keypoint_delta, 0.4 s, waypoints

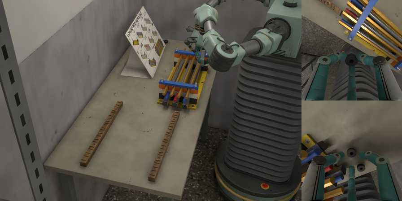R 286 1071 2000, 0 100 0, 97 0 24, 42, tips 0 -29 147, 25 14 147, -25 14 147. L 250 883 1545, 0 100 -1, -72 1 69, 26, tips 0 20 147, 19 -11 146, -18 -10 146. Base. Camera 1119, 0 58 81, 100 0 0

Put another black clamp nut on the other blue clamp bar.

R503540499493500499502501501t500500500i500500500m500500500 L500500500511500490489500510t500489495i487509493m512508494 B500500500
